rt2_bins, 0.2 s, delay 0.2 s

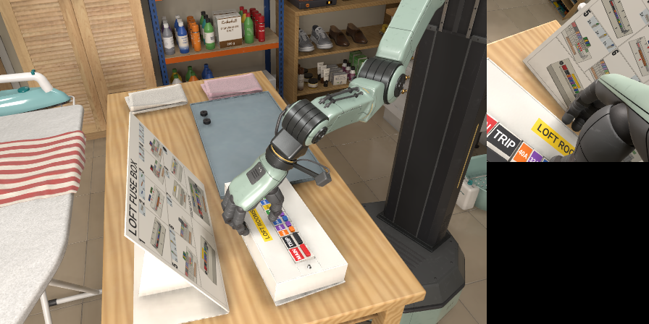R 799 99 90, -16 -14 -98, 95 -30 -12, 50, tips 19 21 149, 27 90 150, 6 90 150, -16 89 145. Base. Camera 1196 627 735, -46 -66 -59, -80 60 -5

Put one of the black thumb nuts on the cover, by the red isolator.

0 129 128 128 128 128 128 132 128 128 128 128 128 128 128 128 128 128 129 128 128 128 128
